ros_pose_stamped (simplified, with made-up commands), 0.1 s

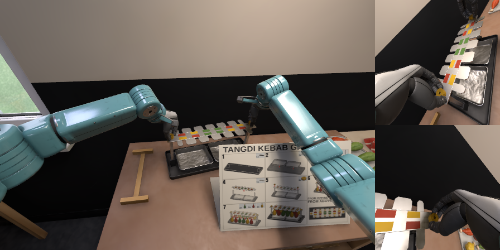R 663 -347 182, 0 0 -100, 89 -47 0, 18, tips 15 31 124, 24 65 125, 6 63 125. L 607 12 182, 0 0 -100, -91 41 0, 18, tips 16 -32 124, 24 -64 125, 6 -64 125. Base. Head -6 36. Camera 154 -9 562, 80 -8 -59, -10 -99 0
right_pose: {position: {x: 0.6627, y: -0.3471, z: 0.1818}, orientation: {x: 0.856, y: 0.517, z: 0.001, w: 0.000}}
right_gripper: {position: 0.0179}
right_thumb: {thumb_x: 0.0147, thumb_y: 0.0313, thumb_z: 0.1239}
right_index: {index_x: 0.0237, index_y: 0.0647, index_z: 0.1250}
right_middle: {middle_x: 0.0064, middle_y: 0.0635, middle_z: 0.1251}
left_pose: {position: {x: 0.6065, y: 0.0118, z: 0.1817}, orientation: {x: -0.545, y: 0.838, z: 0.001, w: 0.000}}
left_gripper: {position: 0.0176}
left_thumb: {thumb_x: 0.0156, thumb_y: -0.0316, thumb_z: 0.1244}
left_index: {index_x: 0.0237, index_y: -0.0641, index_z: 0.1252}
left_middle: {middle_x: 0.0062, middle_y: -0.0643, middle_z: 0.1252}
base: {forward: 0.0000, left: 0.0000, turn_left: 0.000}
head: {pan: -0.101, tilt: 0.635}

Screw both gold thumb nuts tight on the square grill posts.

right_pose: {position: {x: 0.6627, y: -0.3471, z: 0.1828}, orientation: {x: 0.928, y: 0.373, z: 0.001, w: 0.000}}
right_gripper: {position: 0.0031}
right_thumb: {thumb_x: 0.0159, thumb_y: 0.0366, thumb_z: 0.1230}
right_index: {index_x: 0.0232, index_y: 0.0624, index_z: 0.1250}
right_middle: {middle_x: 0.0064, middle_y: 0.0612, middle_z: 0.1248}
left_pose: {position: {x: 0.6066, y: 0.0119, z: 0.1818}, orientation: {x: -0.399, y: 0.917, z: 0.004, w: -0.003}}
left_gripper: {position: 0.0030}
left_thumb: {thumb_x: 0.0146, thumb_y: -0.0336, thumb_z: 0.1244}
left_index: {index_x: 0.0237, index_y: -0.0641, index_z: 0.1242}
left_middle: {middle_x: 0.0062, middle_y: -0.0633, middle_z: 0.1252}
